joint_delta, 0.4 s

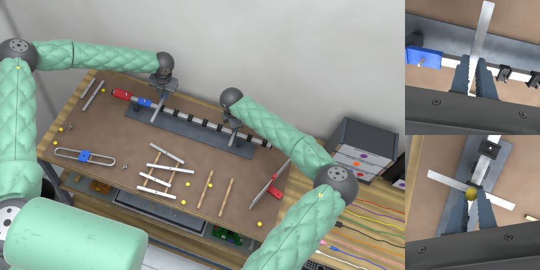R joints 89 17 -109 83 -101 75 -65, 866 17 150, 15 -14 -98, -71 -70 0, 15. L joints 93 48 -115 90 91 -67 52, 840 344 147, 0 0 -100, 18 -98 0, 11. Torso joints 846. Camera 48 -202 1455, 47 21 -86, 50 -86 7

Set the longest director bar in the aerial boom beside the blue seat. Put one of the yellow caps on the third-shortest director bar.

R494497496496494496501485 L490496501495495507501489
